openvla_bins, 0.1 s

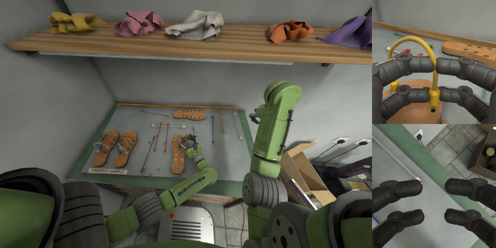R 381 -5 615, 32 34 88, 67 58 -47, 21, tips 18 -18 131, 18 19 131, -18 19 131, -18 -19 131. L -7 78 752, -46 -67 58, 89 -36 29, 0, tips 17 6 127, 18 -6 127, -18 -9 127, -18 11 129. Base. Camera 728, 0 -62 -78

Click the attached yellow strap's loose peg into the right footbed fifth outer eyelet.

128 128 128 128 128 128 42 128 128 128 128 128 128 128 128 128 128 128 128 127 128 130 128 128 128 0 128 128 128 128 128 128 128 128 128 128 128 128 128 128 128
